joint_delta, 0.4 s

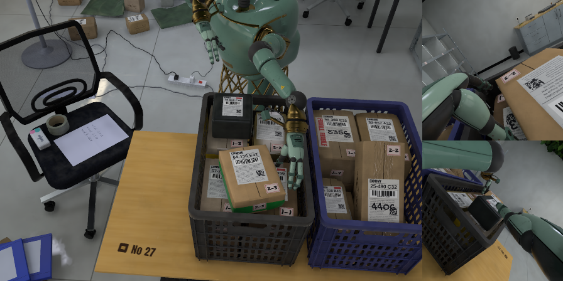R joints 135 23 87 120 97 42 -124, 288 92 344, 6 27 -96, 53 81 26, 23, tips 47 87 62, 22 118 85, 3 129 86. L joints 121 17 -74 67 -85 40 146, 446 568 286, 38 7 -92, -45 -86 -24, 81, tips 13 10 103, 18 -89 104, 3 -90 105. Torso joints 655. Camera 1054 954 1160, -45 -51 -73, -75 66 0

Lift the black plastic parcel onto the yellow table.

R500501500501500500499499t500500500i501502497m500500500 L476488531488520489482500t500500500
